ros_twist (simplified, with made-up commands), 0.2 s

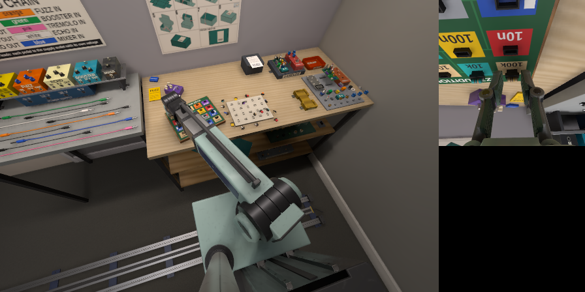R 698 244 54, 48 13 -87, -25 97 1, 27. Base. Camera 18 152 790, 47 -13 -87, -27 -96 0

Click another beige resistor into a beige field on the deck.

twist: {linear: {x: 0.027, y: 0.005, z: 0.016}, angular: {x: 0.00, y: 0.00, z: 0.00}}
gripper: {position: 0.027}
cmd_vel: {linear: {x: 0.000, y: 0.000}, angular: {z: 0.00}}
